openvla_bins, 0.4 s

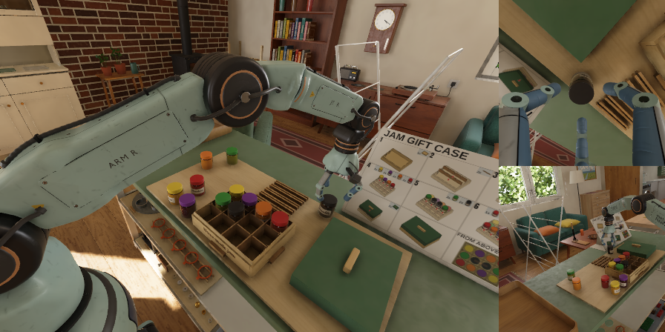R 251 79 678, -4 84 55, -88 -29 38, 72, tips 0 -44 146, 39 22 146, -37 22 146. Base. Camera 533, 4 -84 -55

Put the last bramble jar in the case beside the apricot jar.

129 149 142 128 128 128 83 128 139 128 118 122 128 139 122 128 128 128 128
